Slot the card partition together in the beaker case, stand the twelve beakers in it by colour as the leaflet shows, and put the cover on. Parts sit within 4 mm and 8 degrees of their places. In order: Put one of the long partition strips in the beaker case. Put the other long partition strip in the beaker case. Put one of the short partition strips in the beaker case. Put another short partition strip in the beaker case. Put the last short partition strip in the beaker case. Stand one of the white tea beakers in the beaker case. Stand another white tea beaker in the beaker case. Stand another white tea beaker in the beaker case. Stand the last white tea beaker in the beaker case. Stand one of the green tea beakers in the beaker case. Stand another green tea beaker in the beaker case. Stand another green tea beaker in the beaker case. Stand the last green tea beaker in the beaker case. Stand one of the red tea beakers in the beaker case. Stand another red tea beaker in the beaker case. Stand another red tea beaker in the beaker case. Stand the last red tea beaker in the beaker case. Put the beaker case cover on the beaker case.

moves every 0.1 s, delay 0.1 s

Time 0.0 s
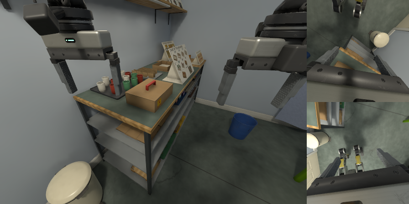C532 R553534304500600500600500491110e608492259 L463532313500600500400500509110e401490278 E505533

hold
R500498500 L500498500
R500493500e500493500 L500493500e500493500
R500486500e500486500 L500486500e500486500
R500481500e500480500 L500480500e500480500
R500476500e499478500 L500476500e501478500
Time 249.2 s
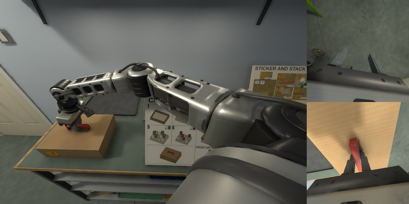C539 R410606332479598500498500400017e492538325 L317592215481591464411500545066e382533188 E459539

R501462501e502476503 Le500501500
R503460505
R507462512
R517474525
R526486537
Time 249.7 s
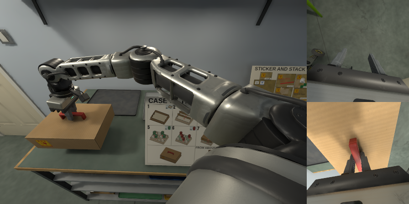C539 R412587335479598500498500400017e495528328 L317592215481591464411500545066e382533188 E459539

R531493544
R532494545
R534495543
R536496541
R538497539
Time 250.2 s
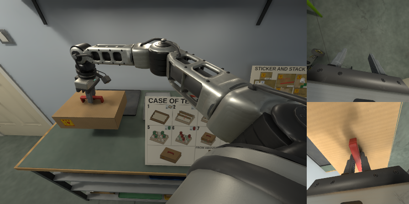C539 R427582357479598500498500400017e508527335 L317592215481591464411500545066e382533188 E459539

R540497537
R543498533
R545499530
R547500527
R549501523
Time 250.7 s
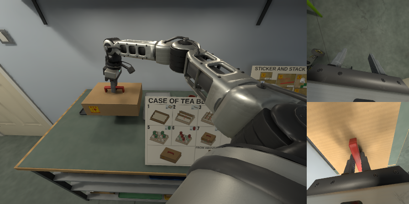C539 R449581375479598500498500400017e524527341 L317592215481591464411500545066e382533188 E459539

R552502518
R553502515
R553503512
R553503508
R554504505
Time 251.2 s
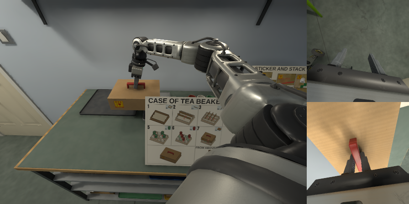C539 R477582385479598501498500400017e546528342 L317592215481591464411500545066e382533188 E459539

R555504504
R555504502
R554504500
R554503499
R555502498
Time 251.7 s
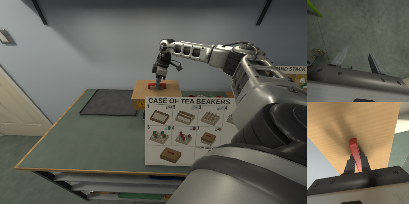C539 R506584387479598501498500400017e569530337 L317592215481591464411500545066e382533188 E459539

R555501497
R554500496
R554499497
R554500497
R555500497500501499500
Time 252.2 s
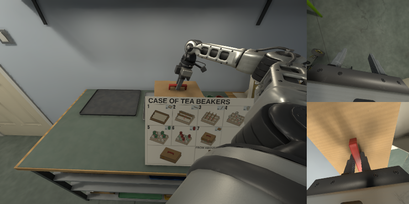C539 R535585386479598501498500400017e587531326 L317592215481591464411500545066e382533188 E459539

R555500497
R555500497e517504481
R555500498e514504484
R554499500e510504487
R552500501500500500500e506501491 Le501496501
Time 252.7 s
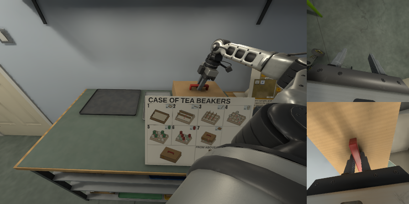C539 R564584385480598501497500400017e597532315 L317591215481591464411500545066e382533188 E459539

R546503501e503501495
R536505502e500500498
R521509501e500501500
R508510501
R502507500
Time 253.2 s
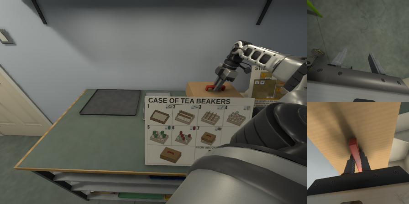C539 R585587385479598501497500400017e599533313 L317592215481591464411499545066e382532188 E459539

R500502500
hold
hold
hold
R500505500
R500510500500500501500
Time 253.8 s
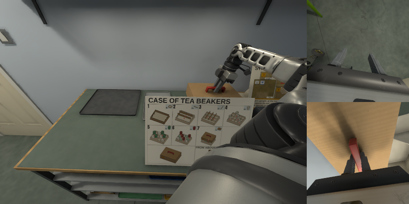C539 R586588385480598501497500400017e599533313 L317592215481591464411500545066e382533188 E459539

R500514500
R500515500
R500513500
R500510500
R500508500
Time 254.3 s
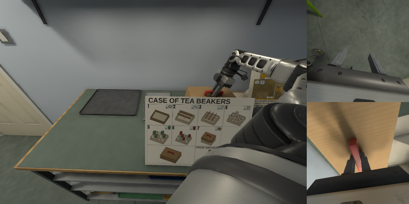C539 R586596385479598501497500400017e599533313 L317592215481591464411500545066e382532188 E459539

R500506500
hold
R500501500
hold
hold
R500505500
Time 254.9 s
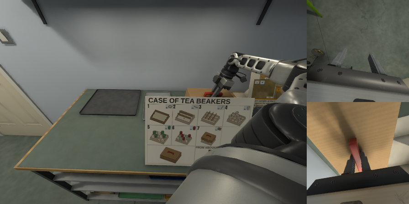C539 R586598385479598501497500400017e599533314 L317592215481591464411500545066e382532188 E459539

R500512500
R500517500
R500519500
R500516500
R500511500
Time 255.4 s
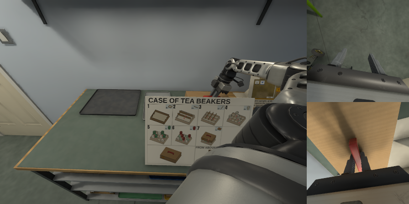C539 R586605385479598501497500400017e598533315 L317592215481591464411500545066e382532188 E459539

R500505500
hold
hold
R500500500500500500540
R500500500500500500540
R500500500500500500540
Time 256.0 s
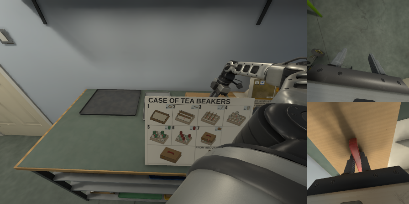C539 R586608386479598501497500400017e597533316 L317592215481591464411500545066e382532188 E459539

R500500500500500500519
hold
hold
hold
hold
hold
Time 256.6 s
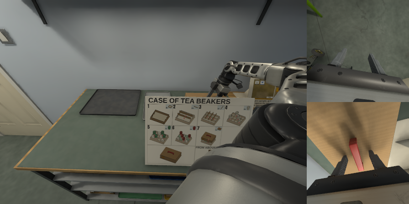C539 R586608386479598501497500400066e597533316 L317592215481591464411500545066e382533188 E459539

hold
R500494500
R500486499
R501474499
R503466498
R512465492
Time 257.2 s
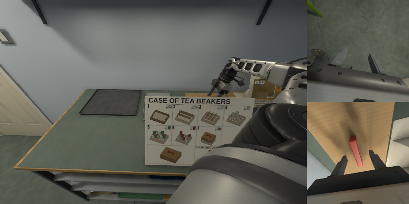C539 R586602385479598501497500400066e598533314 L317592215481591464411500545066e382532188 E459539

R522468486e511503483
R530472482e512504481
R531476481e511503481
R527481482e508503486
R522485486e506501488
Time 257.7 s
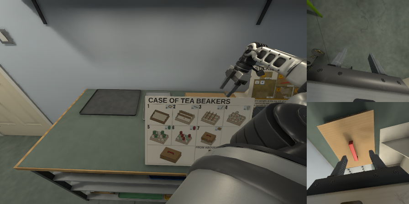C539 R598585378479598501497501400066e604534306 L317592215481591464411500545066e382532188 E459539

R515490491e503500495
R510494494e502500496
R504497498
hold
hold
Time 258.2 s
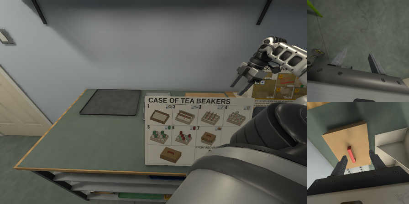C539 R605580374479598501497500400066e606534302 L317592215481591464411500545066e382532188 E459539

hold
hold
hold
hold
hold
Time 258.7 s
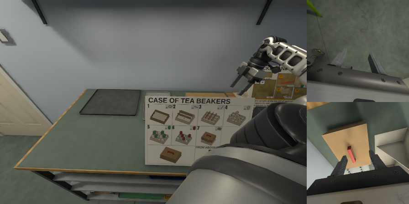C539 R605580374479598501497500400066e606534302 L317592215481591464411500545066e382532188 E459539

hold
hold
hold
hold
hold
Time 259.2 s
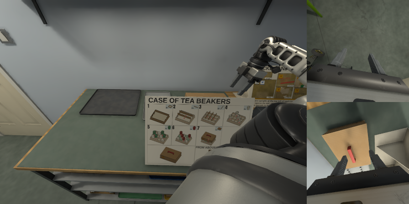C539 R605580374479598501497500400066e606534302 L317592215481591464411500545066e382532188 E459539

done
